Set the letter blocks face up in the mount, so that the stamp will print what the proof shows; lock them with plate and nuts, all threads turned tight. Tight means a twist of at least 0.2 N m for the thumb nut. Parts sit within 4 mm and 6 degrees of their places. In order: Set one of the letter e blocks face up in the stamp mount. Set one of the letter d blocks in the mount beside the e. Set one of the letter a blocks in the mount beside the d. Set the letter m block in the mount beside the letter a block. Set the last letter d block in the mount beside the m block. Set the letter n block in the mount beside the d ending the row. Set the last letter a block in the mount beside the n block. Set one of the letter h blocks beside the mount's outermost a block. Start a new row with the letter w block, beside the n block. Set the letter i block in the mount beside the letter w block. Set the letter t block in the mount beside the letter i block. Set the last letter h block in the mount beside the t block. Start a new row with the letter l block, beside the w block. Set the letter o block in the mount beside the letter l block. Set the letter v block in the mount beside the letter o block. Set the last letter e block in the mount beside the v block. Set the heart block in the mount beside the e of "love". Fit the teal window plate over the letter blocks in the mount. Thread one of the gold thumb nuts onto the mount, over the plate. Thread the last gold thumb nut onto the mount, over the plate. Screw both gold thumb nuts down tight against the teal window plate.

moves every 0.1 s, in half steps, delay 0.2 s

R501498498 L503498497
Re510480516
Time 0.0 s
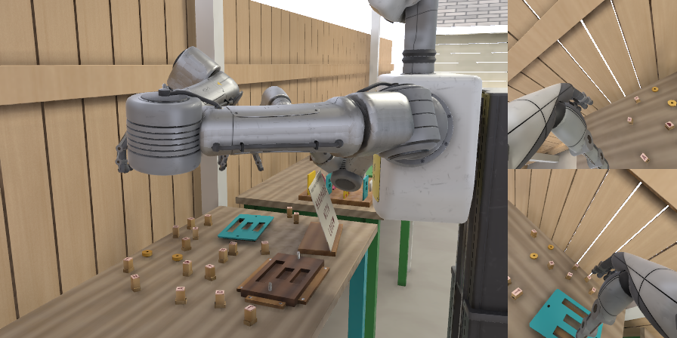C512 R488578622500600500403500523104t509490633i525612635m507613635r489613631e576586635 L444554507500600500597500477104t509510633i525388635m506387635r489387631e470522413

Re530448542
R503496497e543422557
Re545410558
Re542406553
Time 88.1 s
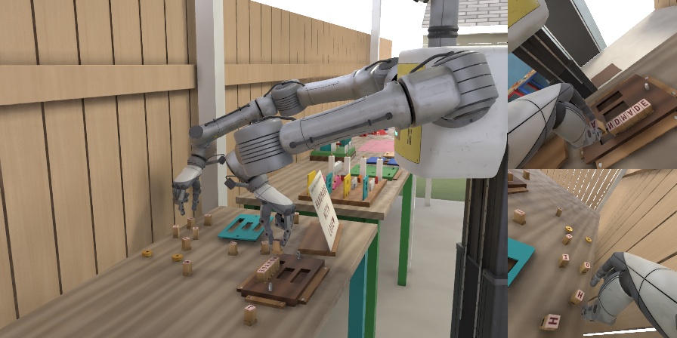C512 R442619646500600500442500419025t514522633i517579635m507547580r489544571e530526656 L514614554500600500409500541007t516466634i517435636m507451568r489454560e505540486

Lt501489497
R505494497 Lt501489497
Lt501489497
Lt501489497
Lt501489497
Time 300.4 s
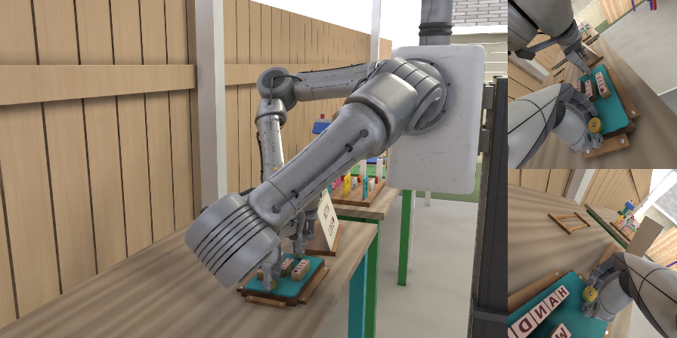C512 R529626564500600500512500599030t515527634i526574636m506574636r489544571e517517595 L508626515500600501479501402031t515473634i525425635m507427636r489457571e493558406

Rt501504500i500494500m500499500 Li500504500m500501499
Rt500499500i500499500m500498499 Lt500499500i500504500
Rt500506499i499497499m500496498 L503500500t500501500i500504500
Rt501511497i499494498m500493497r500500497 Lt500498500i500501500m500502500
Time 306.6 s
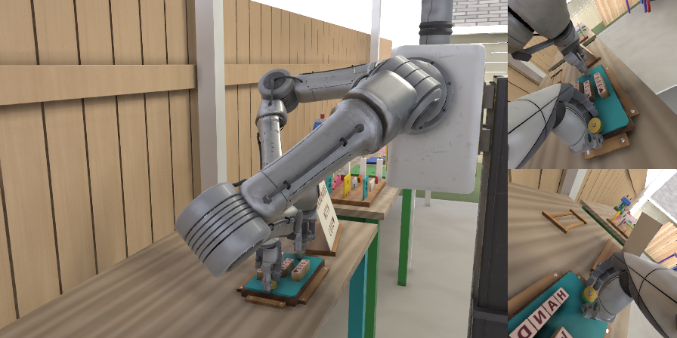C512 R529626564500600500518500598032t515526634i526574636m507574636r489543571e518519597 L508626516500600500476500403033t515474634i526424635m507426636r489457571e489555408

Rt501504500i500495500m500494500 Lt500501500i500504500m500505500
Rt500499500m500499499 Li500505500m500503500
Rt501511497i499494498m500494497r500500499 Li500506500m500500499
Rt503525492i498488496m499488494r500500497 L503500500
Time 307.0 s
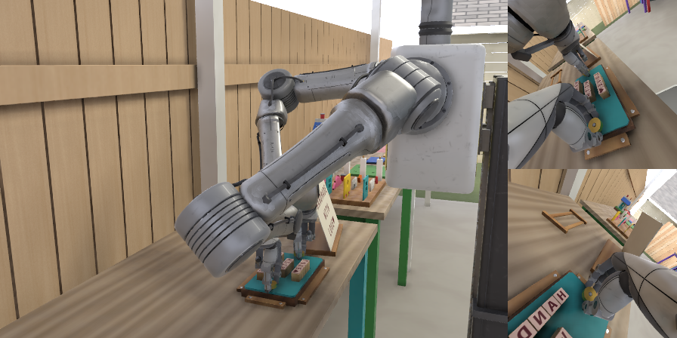C512 R529626564500600500518500598023t515529634i526569636m507568636r489543571e518519597 L508626516500600500476500403025t515472634i526429636m507431636r489457571e489555408

Rt504537485i497483493m499482492 Lt501489498i499504498m499507498r500500499
Rt504536485r500500497 Lt502477494i498510496m499513496r500500497
Rt504536485i497482493m499483492r500500497 Lt503466487i497516493m499518492
R502498501500506500500t504535485r500500497 L503498500500506500500t503469488m499516492r500500497
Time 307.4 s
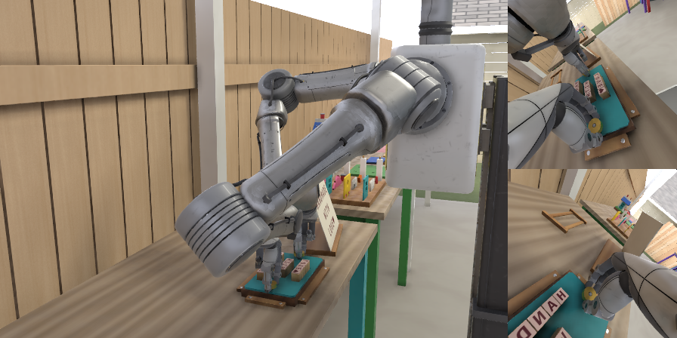C512 R529626564500600500518500598020t515531634i526568635m507566635r489543569e518519597 L508626516500600500476500403023t515472634i526432636m507432635r489457571e489555408

R502498501502522501500t504535485r500500497 L504498501502524501500t503467487i497517494m499517492r500500497
R502498501502544501500t504535485r500501497 L506498502502546501500t503468487i498518493r500500497
R502498501500568500500t504535485r500501497 L506500502500572500500t502473490i498515495m500514494r500500497
R503498503498586499500t504535485 L506500502498590499500t501477492i498512496m501511495r500499497e407382612
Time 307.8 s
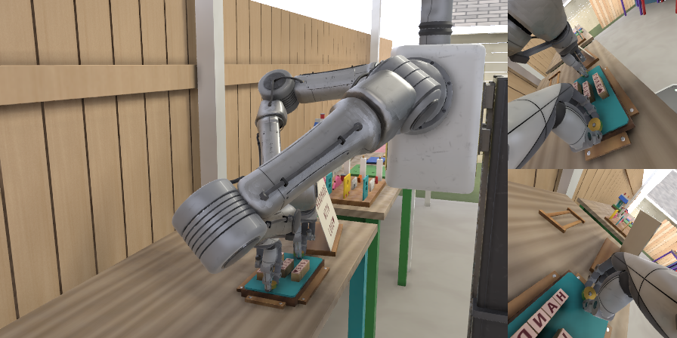C512 R529626564500600500524500597019t515532634i527567635m507566635r489543565e518519598 L508626516500600500469500405020t515469634i525432635m506434635r489457567e487553409

R503498503499594502500t504535485r500501498 L504498501497598500500t501475491i498512496m501511495r500499497
R504498501499596502500t504535485 L504498501497600500500t502471489i498514495m500513494r500499497e447434624
R507498501499596502500t504535485r500501499 L507498501497600500500t502468488i498516494m499515493r500499498
R509498502499596502500t504535485r500502499e548522566 L508498499498600499500t502467487i497517494m499516493
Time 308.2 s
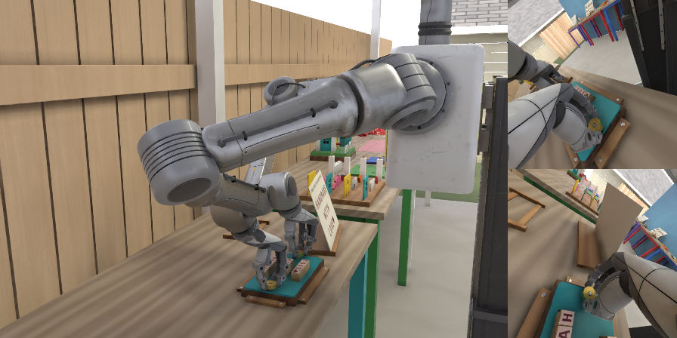C512 R529626564500600501572500570019t515531634i527567635m507566635r489545562e523525607 L508626516499600501422500438020t515470634i525433635m507434635r489456563e471532428

R507498501500596500500t504535485e552520568 L508498499498600499500t502467487r500498499
R506498500498596499500t504536485 L508498497497602500500t502466486i497516494
R507498498497596500500t504536485 L507498495497600500500t502466486
R505498497499588502500t504536485 L505498497496592502500t502466486e503500593
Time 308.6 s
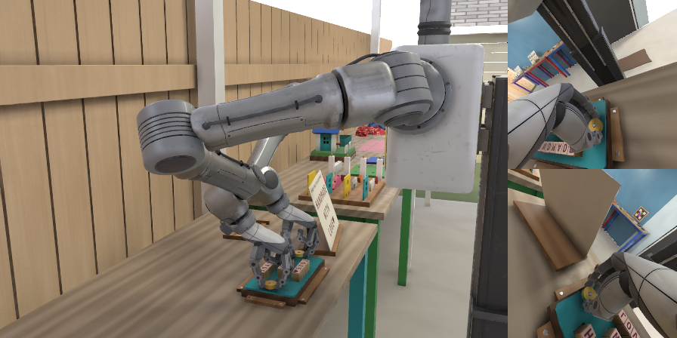C512 R529626563500600501600500501019t515531634i527567635m507566635r489547560e535531624 L508626516500600502401500512020t515470634i525433635m507435635r489454561e466529453

R505498497499568502500t504536485m499484493 L504498495496572502500t502466486
R507498498499546502500t504536485 L501498496499550502500t502466486
R507498498500524500500t504536485 Lt502466486m499513493
Rt504536485 L502498494499508502500t502466486
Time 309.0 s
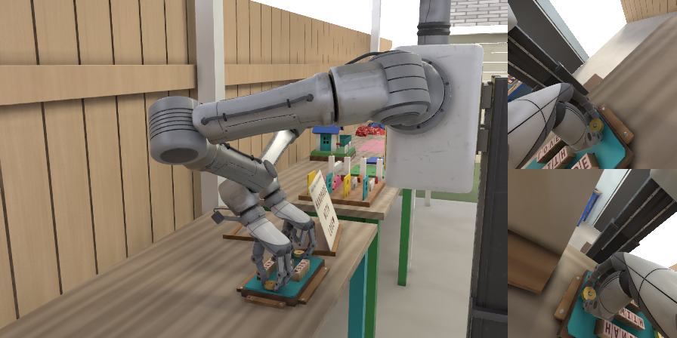C512 R529626563500600501587501452019t515531634i527567635m507566635r489547560e544533632 L508626516500600500421500562019t515470634i525433635m507436634r489453560e466528466

Rt504536485 Lt502466486
Rt504536485 Lt502466486
R507498498t502523493i497490497m499490496 Lt500479493i499510496m500508496
Rt500504499i499498499m500498499 Lt500496499i500502499m500501499
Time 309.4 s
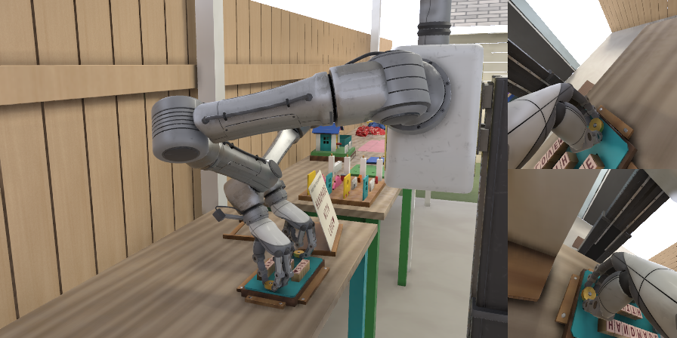C512 R529626563500600501582501443019t515531634i527566635m507566635r489547560e546533634 L508626516500600500428500569019t515470634i525433635m506436634r489453560e467528469

Rt500499500i500501500m500501500 Lt500501500i500499500m500499500
hold
Ri500501500m500501500 Lt500499500i500499500m500499500
Rt500501499i500502500m500501500 Lt500499499i500498500m500499500
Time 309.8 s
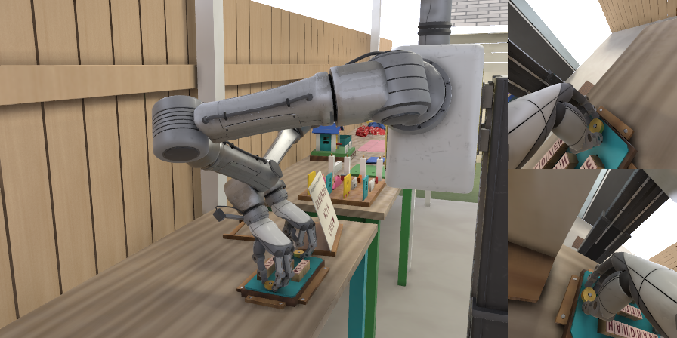C512 R529626563500600501582500443024t515527634i527567635m507567635r489547560e547533634 L508626515500600500428500569024t515473634i525432635m506435634r489453560e467528469

Rt500498499i501504500m500504500 Lt500502499i500496500m500496500
Rt499496499i500508500m500509500r500498504 Lt499505499i500492500m500488500r500502504
Rt499495500i499508500m500509500r500499505 Lt499505500m500488500r500503507
Rt500497500r500499506 Lt500501501m500493501r500503507
Rt500500501i499502500r500499506 Lr500501506
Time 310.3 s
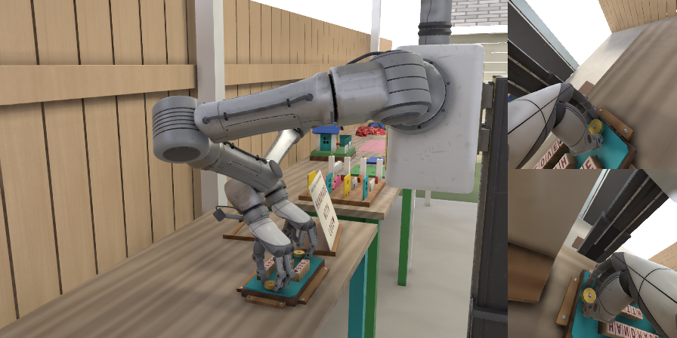C512 R529626563500600501582500443031t514525634i528572635m507571635r489546561e547533634 L508626515500600500428500570031t514476633i525427635m506430634r489454561e467529469

Rr500499505 Li501499501r500500504
R500496500500496500500t500502500r500498504 L500496500500496500500t500499500
R499486502500486500500r500499502 L502486501500488500500t500499500
R499482502500474500500 L500484500500474500500
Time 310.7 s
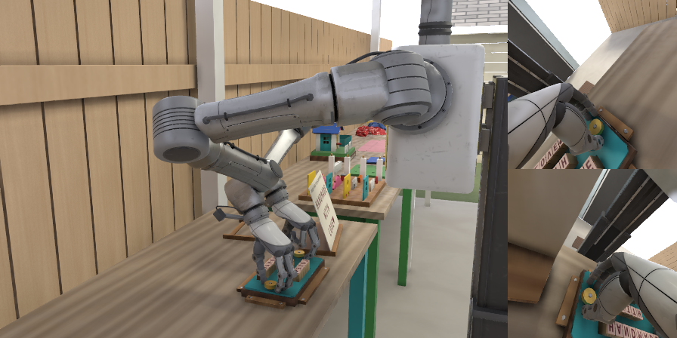C512 R529626563500600500582500443038t514523634i526577635m507577635r489544570e547533634 L508626515500600500428500569038t514477634i526423636m506422635r489456570e467529468

R500490500500460500500i499500500 L500492500502460501500e496498465
R501504498500454500500 L500504500502454501500e497504460
R500510497500460500500 L501510498501460498500
R501512498501474498500 L501510498501472498500
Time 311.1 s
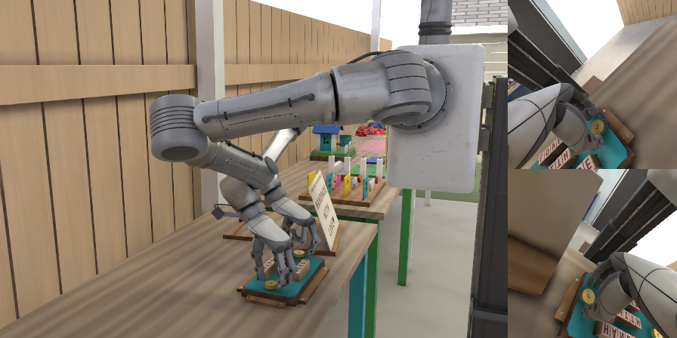C512 R529624564500600500592500462037t514524634i526577635m507577635r489543571e541531630 L508624516499600500415499552038t514476634i526422636m506422635r489456571e466528462

R503506500503488500500 L501506498
R503500500502496501500
L503498500500500500500
L503498500
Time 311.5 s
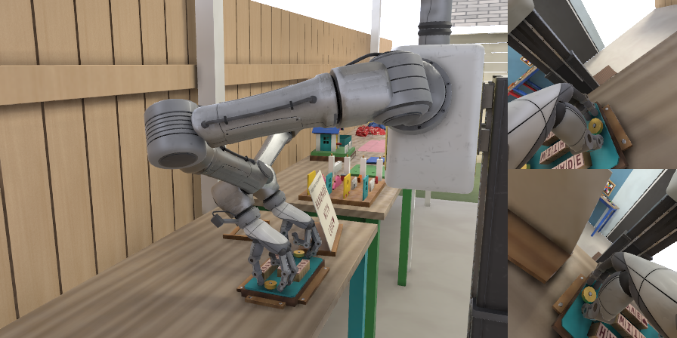C512 R529626564500600500597500477037t514524634i525577635m507577635r489543571e539532627 L508626516500600500407500538038t514476634i526422636m506422635r489456571e466529459

hold
Rt500502500i500499500m500497500 Lt500497500i500504500m500503500
Rt501504500i500496500m500495500 Lt501495500i500507500m500505500
Rm500495500 Li500507500m500505500
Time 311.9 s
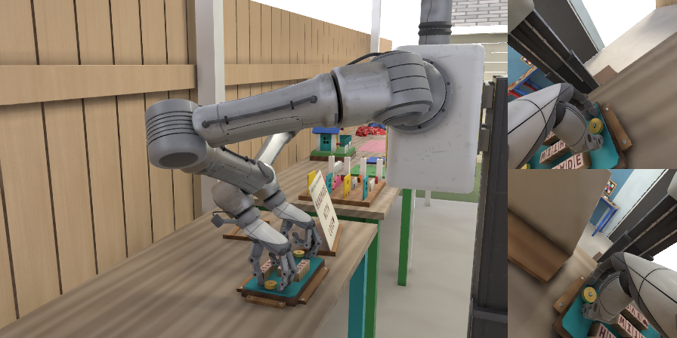C512 R529626564500600500597500478037t514524634i525577635m507577635r489543571e539532627 L508626516500600500407500538037t514476634i526423636m506423635r489456571e466529458

Rt501504500i500496500m500495500 Lt501496500i500507500m500505500
Rt501503500i500497500m500495500 Lt500501500i500507500m500505500
Rt501503500i500496500m500495500 Li500507500m500505500
Rt500499500m500499499 Li499502499m500505500
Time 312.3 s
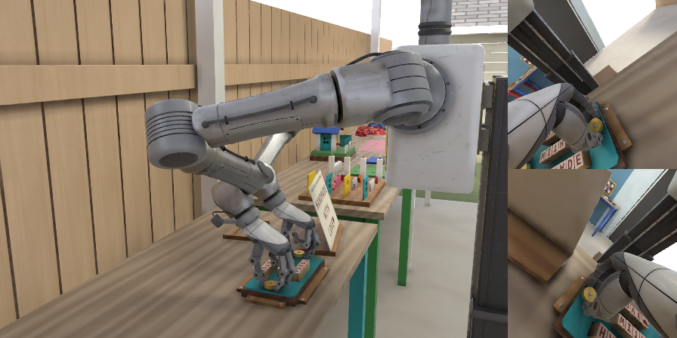C512 R529626564500600500597500477027t515529634i525573635m507571635r489543571e539532627 L508626516500600500407500538026t515472634i526431636m506429635r489456571e466529458

Ri500496500m500500499 Li499501499m500505500
Ri500499500 Lt500498500i499503499m500501500
Rt501512498i499496499m500493498r500500499 Lt501487497i499510497m500505497r500500499
Rt502524493i499491497m499488496r500500497 Lt503473492i498516495m500512494r500500497
Rt502522493 Lt504463486i496521492m499517491
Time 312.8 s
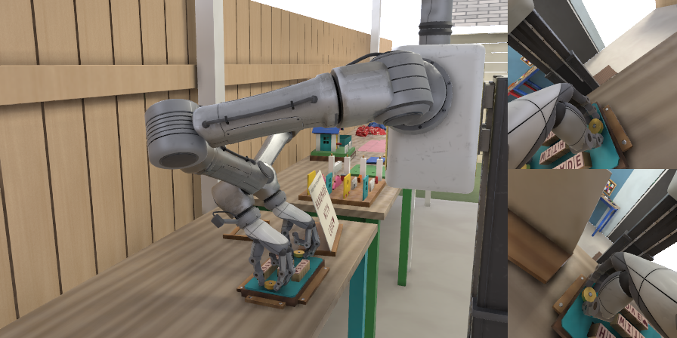C512 R529626564500600500597500477026t515528634i526570635m507570635r489543571e539532627 L508626515500600500407500538025t514474634i526433636m506433636r489456571e466529458

Rt502524492i499489496m499488495r500500497 L504498498t504464486r500500497
R507498498t502524492i498489496m500488495r500500497 L507498498t504464486i496521492m499517492r500500497
R510498498500504500500t502524492i498488496m500488495r500500497 L507498498500504500500t504464486r500500497
R507498498498512499500t502527490m500488495r500500497 L505498497500512500500t504464486r500499497
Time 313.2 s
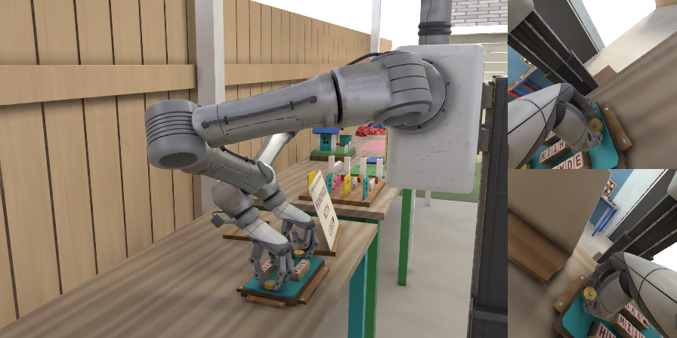C512 R529626564500600500597500477020t515532634i526569635m506567635r489544567e539532627 L508626515500600500407500538020t515471634i525435636m505435635r489456567e466529458

R505498497498526499500t503531488i498487496m500487494r500501497 L504498495500526500500t504463486m500515493r500499497
R504498495500542500500t503535486i497485495m500485493r500501497 L501498496500540500500t504463485r500499497e501494541
R507498495500548500500t503534486 L501498496500546500500t504463485r500499497
R505498497500540500500t503534486r500501498 L500498494499540502500t504463485m500512494
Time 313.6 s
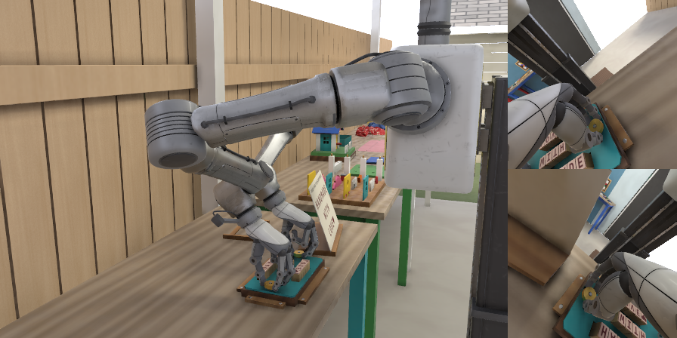C512 R529626563500600500594500465020t515531634i526568635m506566634r489544563e542533630 L509626515500600500413500549019t515472634i527436636m506437634r489455563e466529463

R504500498500528500500t503535485m499488494 L500498494499528502500t504463485i495521491r500499499
Rt503535485r500501499 L500498494499516502500t504463486i495522491m500510495
Rt503535485r499501499 Lt504463486
Rt503534486 Lt504463486
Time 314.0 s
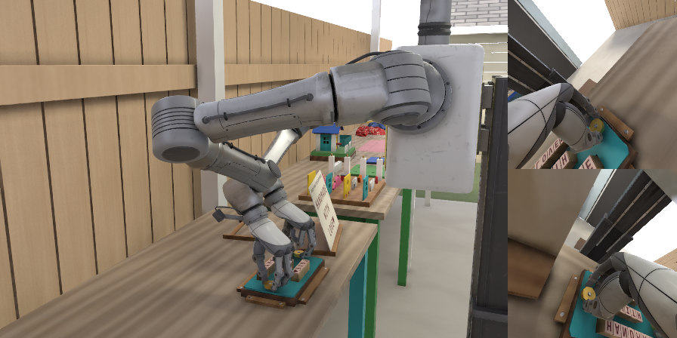C512 R529626563500600500583500444019t515531634i526567635m507565634r489545561e546533634 L508626515500600500427500568018t515471634i524435636m506439634r489454561e467528469

Rt503534486 Lt503463485
Rt503535486 Lt502477493i500514495m500506497
Rt503535486 Lt500496499i500503499m500501499
Rt503535486 Lt500501500i500499500m500499500
Rt503535485 Li499499500
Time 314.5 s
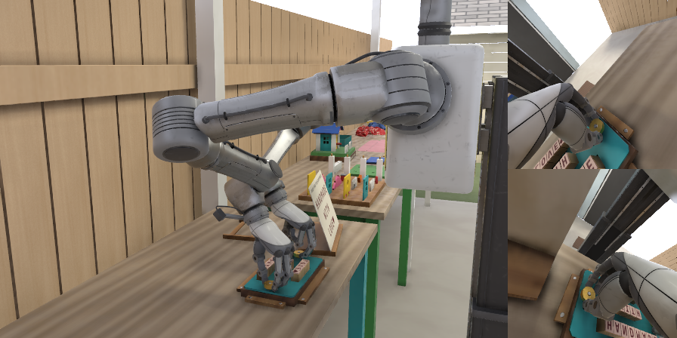C512 R529626563500600500583500444019t515531634i526567635m506564634r488546560e546533634 L508626515500600500428500569020t515472634i523434636m506438634r489454561e467528469

Rt503535485 Lm500499500
Rt503535485 Lt500499500i500499500m500499500
Rt503535485 Lt500502500i499496500m500496500
Rt503535485m500489495 Lt499504499i501489499m500489500r500502504
Rt503535485 Lt499506499i502489499m500485500r500503507
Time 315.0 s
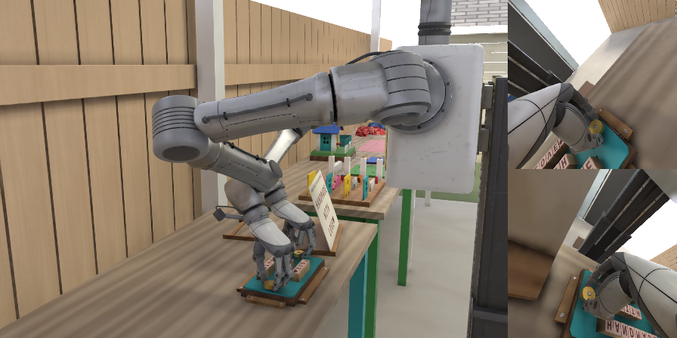C512 R529626563500600500583500444019t515531634i526567635m506564634r488546560e546533634 L508626515500600500428500570025t514475634i523433636m506436635r489454561e467528469

Rt503535485 Lt500503500i503493500m500490501r500502507
Rt502535485 Lt500499500i502498500m501497501r500500506
Rt502535485 Lt501497501r500500504
Rt502535485 L501496498500496500500
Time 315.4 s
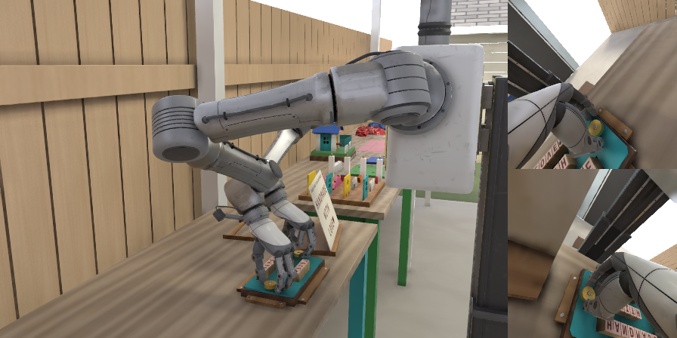C512 R529626563500600500583500444019t515531634i526567635m507564634r488546560e546533634 L508626515500600500428500570042t514480634i525422636m506422635r489457568e467528469

Rt502535485 L499486502500486500500t500498500
Rt502535485 L499482504500474500500
Rt502535485 L500492503500460500500
Rt502535485 L501504498500452500500
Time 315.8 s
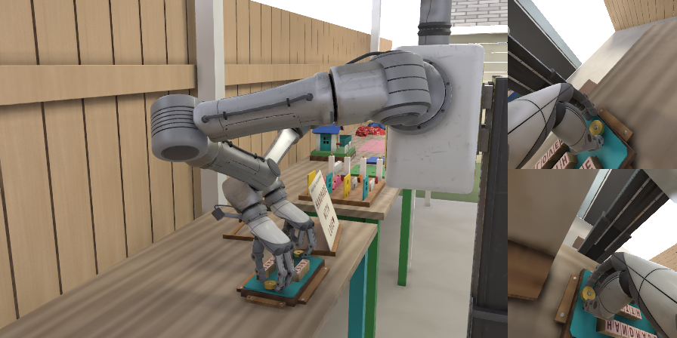C512 R529626563500600500583500444019t515531634i526567635m507564634r488546560e546533634 L508624515500600500424500565038t514477634i525422635m507423635r489457571e466528468

Rt502535485 L501510498502460501500e499508465
Rt502535485 L501510498503474500500e500506479
Rt502535485e500500500 L503506500501488498500
Rt502535485 L503500500500496500500
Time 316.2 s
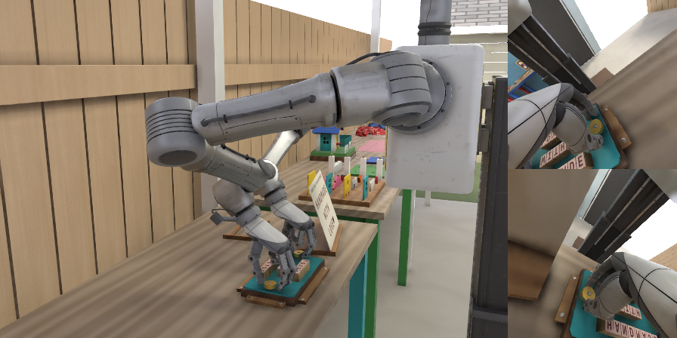C512 R529626563500600500583500444019t515531634i526567635m507564634r488546560e546533634 L508625515500600500409500541038t514476634i525422635m507423635r489457571e466528460

Rt502535485 L503498500
Rt502535485
Rt502535485
Rt502535485
Rt502535485 L501498498
Rt502535485
Rt502535485
Rt502535485
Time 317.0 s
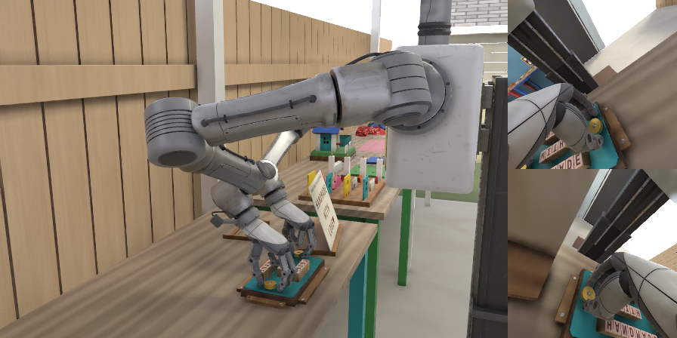C512 R529626563500600500583500444019t515531634i526567635m507564634r488546560e546533634 L508626515500600500407500537038t514476634i525422635m507423635r489457571e466528459

Rt502535485m499489496
Rt502535485 Lt500499500i500501500m500501500
Rt502535485 Lt501496500i500505500m500505500
Rt502535485m499489495 Lm500505500
Rt502535485 Lt501496500i500505500m500506500
Rt502535485 Lt501496500i500505500m500506500
Rt502535485 Lt500501500i500505500m500506500
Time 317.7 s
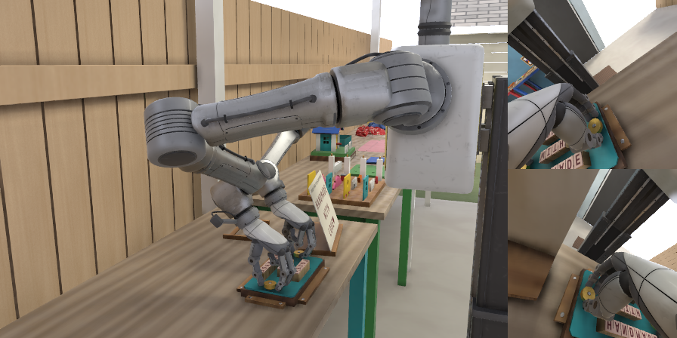C512 R529626563500600500583500444018t515531634i526567635m506564634r488546560e546533634 L507626515500600500407500537029t515473634i525427636m507428636r489457571e466528459

Rt502535485 Li500505500m500506500
Rt502535485 Li500505500m500500499
Rt502535485 Li500506500
Rt502535485 Lt500495499i500502499m499504498
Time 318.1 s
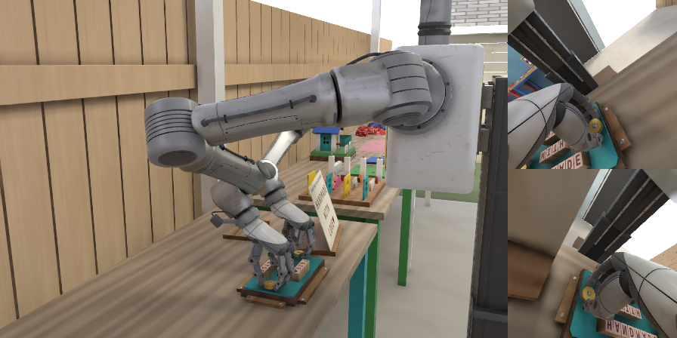C512 R529626563500600500583500444018t515531634i526567635m506564634r488546560e546533634 L508626515500600500407500538025t515474634i525433636m507432636r489457571e466528459

Rt502535485 Lt502483496i499508497m499511497r500499498
Rt502535485 Lt503474492i498512495m499515495r500500497
Rt502535485 Lt502474492i498513495r500500497
Rt502535485 L504498498t502475492m499514494r500500497
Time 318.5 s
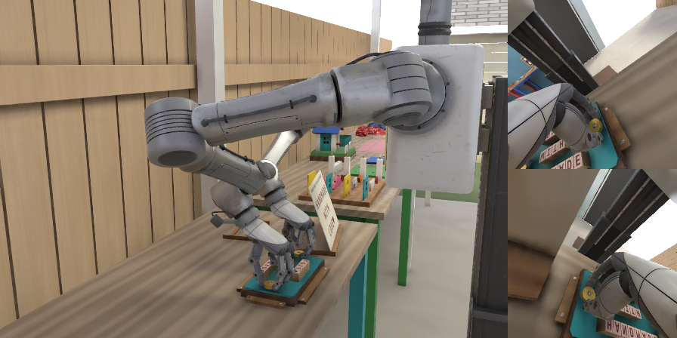C512 R529626563500600500583500444018t515531634i526567635m506564634r488546560e546533634 L508626515500600500407500537022t515472634i526434635m507433635r489456570e466528459

Rt501535485 L505498497t502475492r500500497
Rt501535485 L505498497500508500500t502475492r500500497
Rt501535485 L504498498500518500500t502474492r500499497
Rt501535485 L504498498500534500500t502472491m500514494r500499497
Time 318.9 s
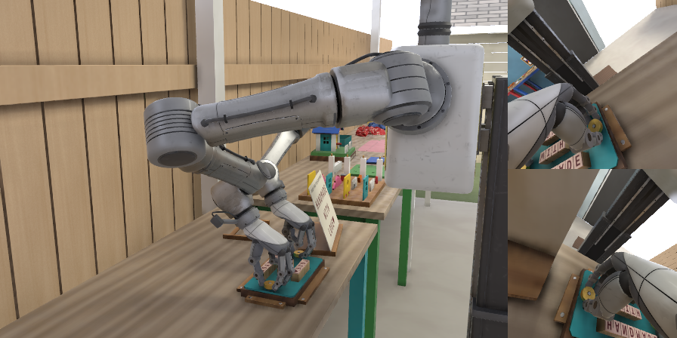C512 R529626563500600500583500444018t515531634i526567635m506564634r488546560e546533634 L508626515500600500408500539021t515472634i526435635m506434635r489456565e466529459

Rt501535485 L503498497500546500500t503469489i497514495m500515493r500499497
Rt501535485 L501498496500546500500t503465487i497516494m500516492
Rt501535485 L500498494499534502500t503464485i497517493r500499498
Rt501535485 L500498494499520502500t503464486
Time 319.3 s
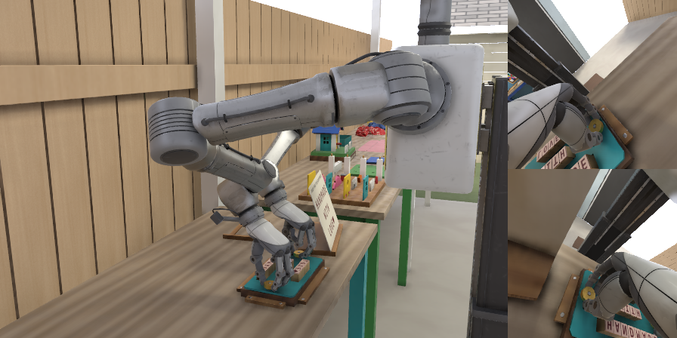C512 R529626563500600500583500444019t515531634i526567635m506564634r488546560e546533634 L508626515501600500422500563019t515471634i525435635m507437635r489455562e466529466

Rt501535485 Lt503464486r500498499
Rt501535485 Lt503465486
Rt501535485m500490496 Lt503465486
Rt500531488i498487495m500491496 Lt502469489i498515494m499512494
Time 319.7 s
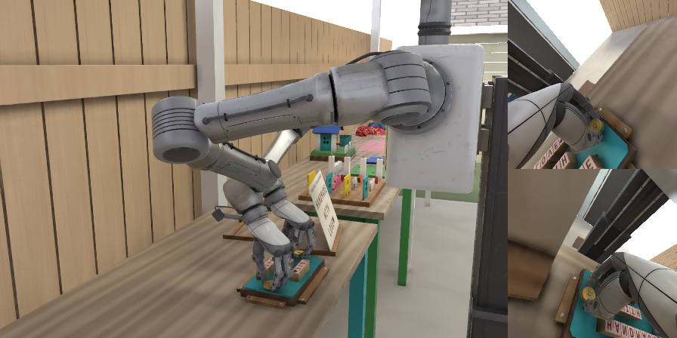C512 R529626563500600500583500444019t515531634i526567635m506565634r488546560e546533634 L508626515500600500427500569019t515471634i525434635m507437635r489453560e467529468

Rt500513496i499495498m500496498 Lt501487497i499507498m500505498
Rt500499500i499500500m499500500 Lt500501500i499500500m501500500
Ri500501500 Li500499500m500499500
Rm500501500
R504500501500502500500t500501499i500502500m500502500 Lt500499500i500499500m500499500
Rt500500499i500503500m500503500 Lt500501500i500498500m500498500
Rt500497499i500506500m500509500r500499502 Lt499504499i500494500m500492499r500501502
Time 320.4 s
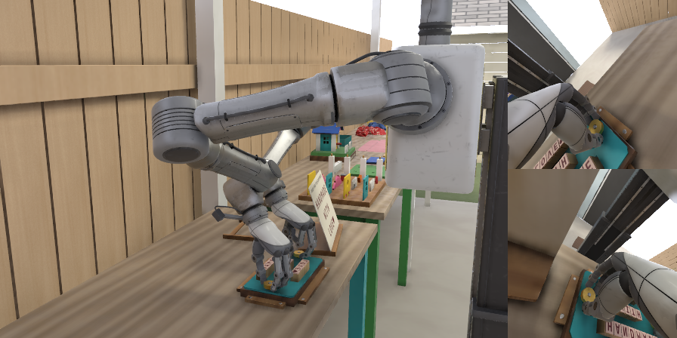C512 R529626563500600500582500443023t515527634i526568635m506566634r488546560e546533634 L508626515500600500428500569024t515474634i525433635m507435635r489453560e467529468

Rt499494500i500510501m501511501r500499506 Lt499506499i500490500m500486499r500502505
Rt498491500i500512501m501512501r501499506 Lt499507500i500488500m500485500r500501506
Rt499494501i500508501m501508501r501499506 Lr500501506
R501498498t500498500i500503500r500499505 Lt500501500i501495500m500496501r500501505
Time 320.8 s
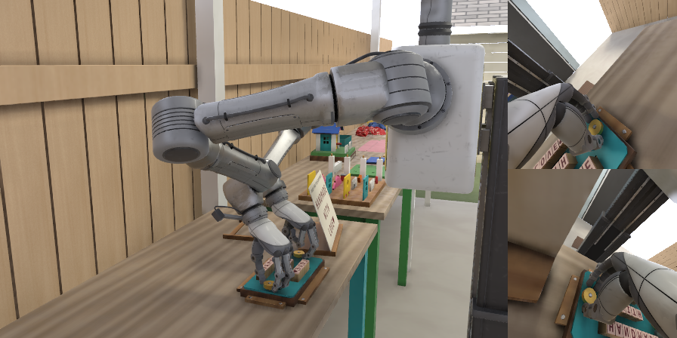C512 R529626563500600500582500443034t514524633i526575635m506574635r488545563e547533634 L508626515500600500428500569035t514478634i525427635m507427634r489454562e467529468

Rm500502500r500499504 Lr500502504
Rt500501500 Lt500499500r500501503
hold
Rr500500501
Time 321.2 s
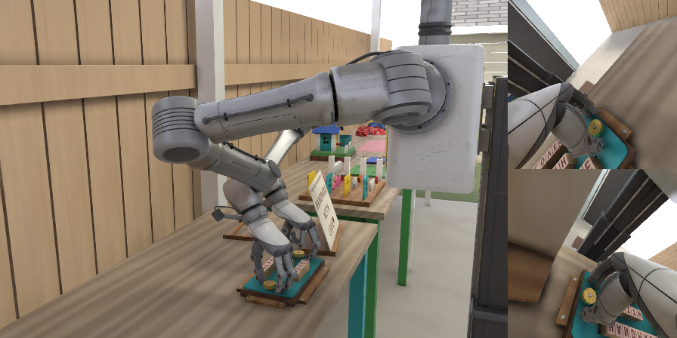C512 R529626563500600500582500443047t513519634i526582635m507582636r489544571e547533634 L508626515500600500428500569048t513481634i526418635m507417635r489456570e467529468

hold
Lt500499500i500501500m500501500
L502494501500490500500t501496500i500504500m500505500
L500490503500474500500t500499500i500501500m500501500e498496485
L499492502500454500500t501488498i499505499m500505498r500500499e496498462
L499498502502436501500t500499500i500502500m500502500r500501500e497502446
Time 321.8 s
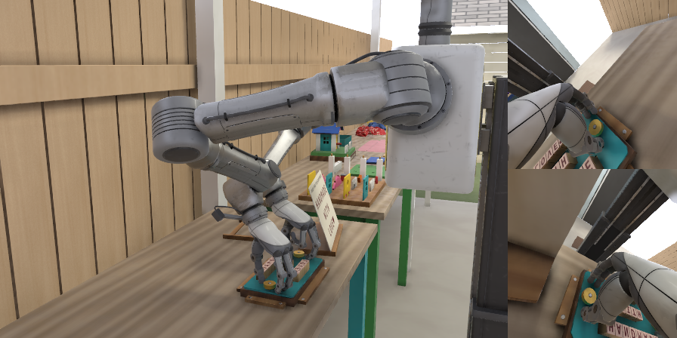C512 R529626563500600500582500443047t513519634i526582635m507582636r489544571e547533634 L508626515500600500426500567045t514480634i526419635m507419635r489456571e467528467

L501504498501440498500t500496500i500502500m500503500
L501506498501454498500t501486497i499508499m500508498r500500498
R501498498 L501504498500474500500t500501500i500500501m500500501r500499500
Lt499505501i500498501m500497501r500500501
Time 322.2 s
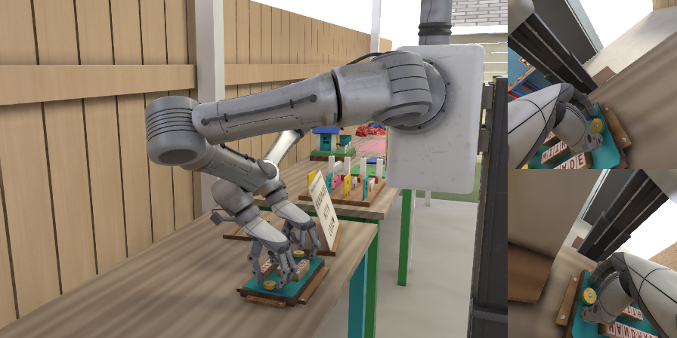C512 R529626563500600500582500443047t513519634i526582635m507582635r489544571e547533634 L507625516500600500406500535036t514475634i526422635m507422635r489457571e466528458

Lt498509502
Lt499504501
Lt500499500i500503500m500501500
Lt501494500i500506500m500505500
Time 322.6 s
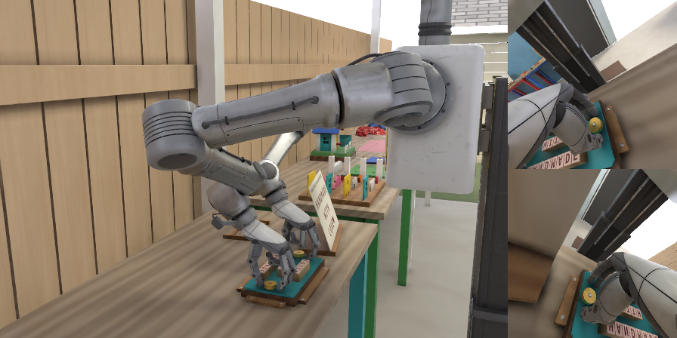C512 R529626563500600500582500443047t513519634i526582635m507582635r489544571e547533634 L507626515500600499403500524037t514476634i525423636m507422635r489457571e466529455

Lt501494500i500506500
Lt501495500i500507500m500505500
Lt501495500i500507500m500505500
Lt501495500i500502499m500505500
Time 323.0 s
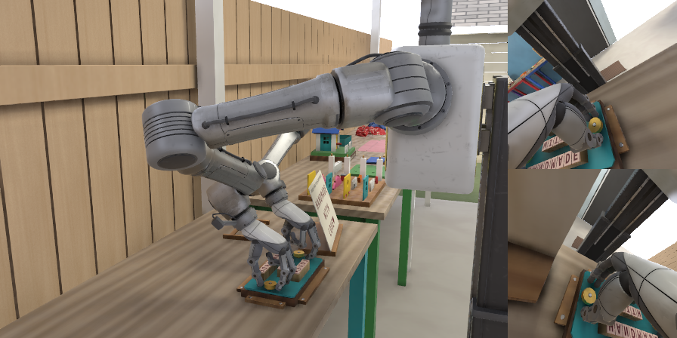C512 R529626563500600500582500443047t513519634i526582635m507582635r489544571e547533634 L507626515500600500403500524029t515472634i525428636m507426635r489457571e466529455

Lt500501500m500505500
Lt501495498i499506498m500502499
Lt502481494i498514497m500508496r500499498
Lt503469489i498518495m499513494r500500497
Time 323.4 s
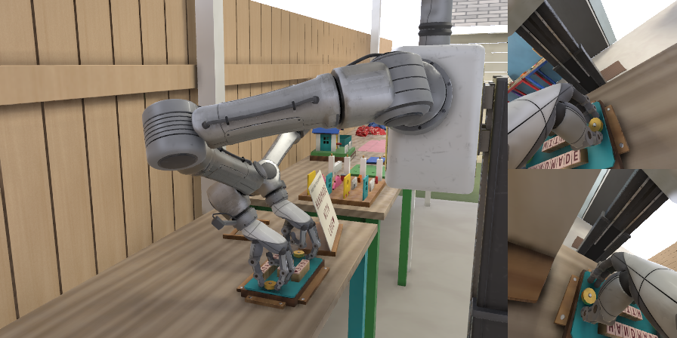C512 R529626563500600500582500443047t513519634i526582635m507582635r489544571e547533634 L508626515500600500403500524024t515471635i526430636m507430636r489457571e466529455

Lt503470489i497518494m499513494r500500497
Lt503469488i497518494m499514494r500500497
Lt504466486i496520493m500515493r500500497
Lt504465485i496521492m500516493r500500497
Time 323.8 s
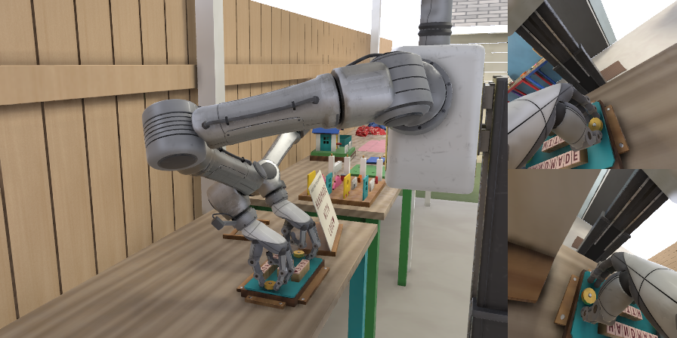C512 R529626563500600500582500443047t513519634i526582635m507582635r489544571e547533634 L507626515500600499403500524020t515468634i526432636m506432635r489457568e466529455

Lt504465485r500500497
L504498498502504501500t504465485r500499497
L505498497502512501500t503471488i497518493m500513494r500499497
L505498497500524500500t502473490i498516494m500511495r500499497
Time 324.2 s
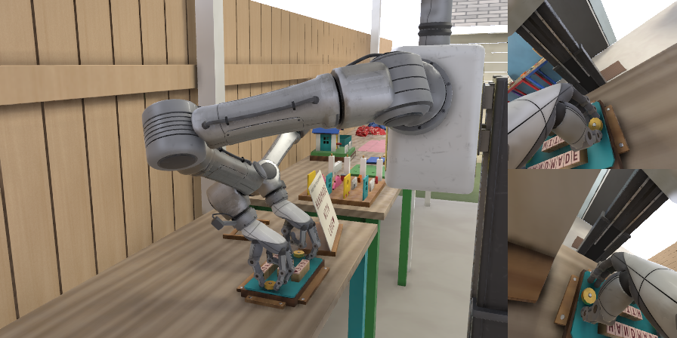C512 R529626563500600500582500443047t513519634i526582635m507582635r489544571e547533634 L507626515500600499403500524020t516468634i526432636m506432635r489457565e466529455

L505498497500532500500t503469488i498518493m499513494r500499498
L504498495500538500500t503465486i497519493m499514494r500499499e501496541
L504498495500542500500t504464485m500515493r500498499
L504498495500540500500t504464485
